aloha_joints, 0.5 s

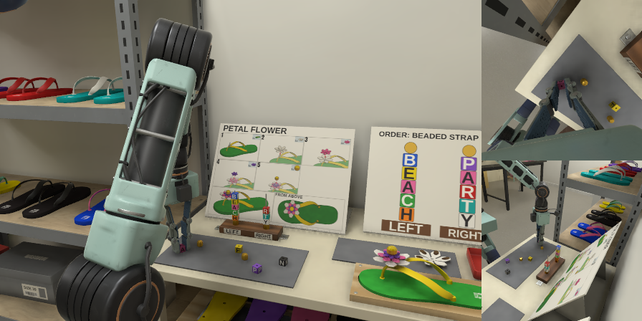R joints 5 27 40 108 -22 53 -19, 442 205 24, 1 0 -100, 90 -43 1, 16. Torso joints 271. Base. Camera -305 -390 502, 84 47 -27, 48 -88 -3
[0.094, 0.474, 0.698, 1.879, -0.386, 0.920, -0.334, 0.11, 0.271, 0.000, 0.000, 0.000]

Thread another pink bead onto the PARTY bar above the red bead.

[0.106, 0.438, 0.709, 1.856, -0.350, 0.968, -0.335, 0.06, 0.271, 0.000, 0.000, 0.000]
